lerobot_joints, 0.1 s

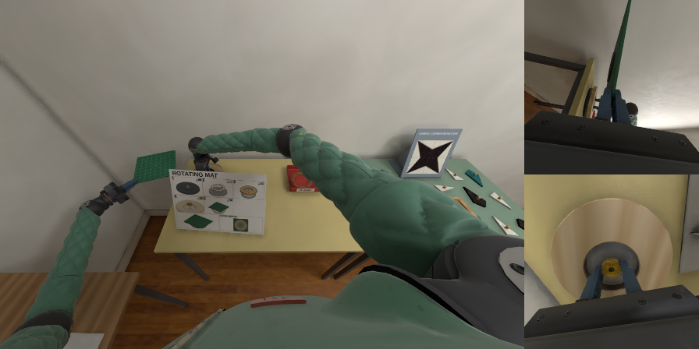R joints 72 4 -101 57 -99 70 165, 887 127 43, 0 0 -100, -95 32 0, 32. L joints 19 34 -7 62 129 -59 -9, 880 490 87, 65 -76 0, 0 0 100, 5. Torso joints 857. Base. Head -14 48. Camera 145 -13 814, 64 -17 -75, -25 -97 1
{"right_j1.pos": 72.3, "right_j2.pos": 4.2, "right_j3.pos": -101.0, "right_j4.pos": 57.1, "right_j5.pos": -99.1, "right_j6.pos": 69.8, "right_j7.pos": 164.9, "right_grip.pos": 29, "left_j1.pos": 19.4, "left_j2.pos": 33.9, "left_j3.pos": -7.1, "left_j4.pos": 62.4, "left_j5.pos": 129.2, "left_j6.pos": -59.5, "left_j7.pos": -9.5, "left_grip.pos": 4, "t1.pos": 857.4, "forward.pos": 0.0, "left.pos": 0.0, "turn_left.pos": 0.0, "pan.pos": -14.3, "tilt.pos": 48.0}

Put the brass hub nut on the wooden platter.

{"right_j1.pos": 72.4, "right_j2.pos": 4.3, "right_j3.pos": -101.0, "right_j4.pos": 57.3, "right_j5.pos": -99.0, "right_j6.pos": 69.9, "right_j7.pos": 165.1, "right_grip.pos": 39, "left_j1.pos": 19.4, "left_j2.pos": 33.6, "left_j3.pos": -6.8, "left_j4.pos": 62.1, "left_j5.pos": 129.6, "left_j6.pos": -59.9, "left_j7.pos": -10.1, "left_grip.pos": 0, "t1.pos": 857.9, "forward.pos": 0.0, "left.pos": 0.0, "turn_left.pos": 0.0, "pan.pos": -14.3, "tilt.pos": 48.0}
